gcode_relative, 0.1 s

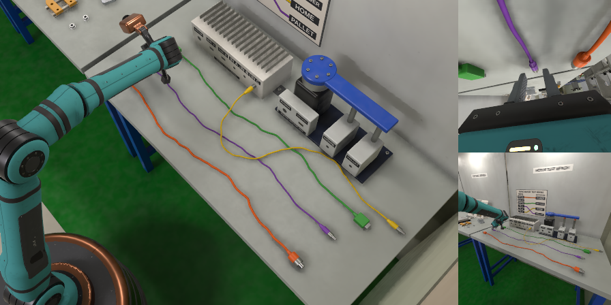R 768 418 36, -7 70 -71, -100 -10 0, 33. Camera 430 -598 1261, 25 39 -89, 80 -59 -3

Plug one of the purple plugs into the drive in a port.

G91 G1 X-0.4 Y1.5 Z-3.4
